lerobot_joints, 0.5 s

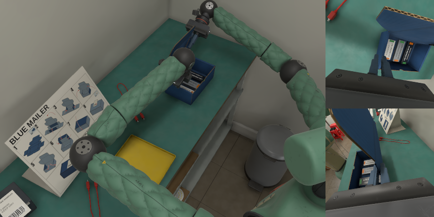R joints 73 42 -53 67 128 -100 -78, 904 -304 164, -28 82 -50, 94 34 3, 7. L joints 91 21 -81 103 79 -87 102, 757 -122 133, 25 -16 -95, 32 -92 24, 10. Torso joints 457. Base. Camera 35 543 1127, 50 -40 -77, -62 -79 1
{"right_j1.pos": 72.9, "right_j2.pos": 41.8, "right_j3.pos": -52.7, "right_j4.pos": 66.6, "right_j5.pos": 128.4, "right_j6.pos": -99.8, "right_j7.pos": -78.2, "right_grip.pos": 6, "left_j1.pos": 91.3, "left_j2.pos": 20.5, "left_j3.pos": -81.5, "left_j4.pos": 102.6, "left_j5.pos": 79.1, "left_j6.pos": -87.1, "left_j7.pos": 102.1, "left_grip.pos": 9, "t1.pos": 457.3, "forward.pos": 0.0, "left.pos": 0.0, "turn_left.pos": 0.0}

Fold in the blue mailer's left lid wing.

{"right_j1.pos": 72.7, "right_j2.pos": 41.9, "right_j3.pos": -52.7, "right_j4.pos": 66.5, "right_j5.pos": 128.3, "right_j6.pos": -99.5, "right_j7.pos": -78.2, "right_grip.pos": 5, "left_j1.pos": 85.9, "left_j2.pos": 31.9, "left_j3.pos": -74.5, "left_j4.pos": 105.3, "left_j5.pos": 79.6, "left_j6.pos": -73.8, "left_j7.pos": 94.5, "left_grip.pos": 0, "t1.pos": 456.6, "forward.pos": 0.0, "left.pos": 0.0, "turn_left.pos": 0.0}
